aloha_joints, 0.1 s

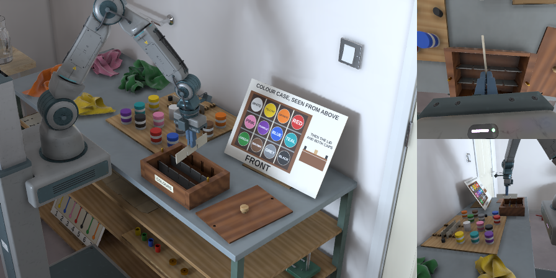R joints 12 28 -32 118 28 38 -73, 411 -270 924, 6 1 -100, 17 -98 0, 2. Torso joints 522. Base. Camera -776 -1735 2108, 56 64 -53, 76 -65 0
[0.215, 0.485, -0.561, 2.067, 0.486, 0.670, -1.278, 0.02, 0.522, 0.000, 0.000, 0.000]

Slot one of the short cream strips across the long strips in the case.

[0.320, 0.511, -0.581, 2.040, 0.513, 0.685, -1.291, 0.00, 0.522, 0.000, 0.000, 0.000]
